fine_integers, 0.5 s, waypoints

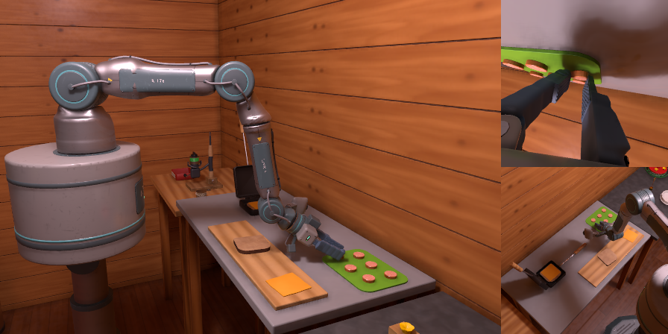R 740 -118 28, 82 -13 -56, 19 98 4, 24. Base. Camera 250 -1153 568, 20 95 -24, 98 -21 0
73989,-11797,2765,2313,21486,-643,2391,0,0,0

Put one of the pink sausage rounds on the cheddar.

74024,-11787,4733,2313,21476,-649,2377,-2,2,0
